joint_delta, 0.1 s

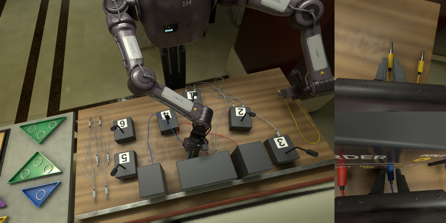R joints 71 -3 -114 54 -63 -39 146, 591 -48 38, 50 -32 -80, 0 -93 37, 23. L joints 79 56 -126 55 -76 24 -85, 348 528 54, -45 -7 -89, -13 99 -1, 12. Torso joints 827. Base. Camera 802 -126 976, -47 1 -88, 19 98 -9

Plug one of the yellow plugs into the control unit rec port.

R518522533564439489544500 L523576567602479487657488 B500500500
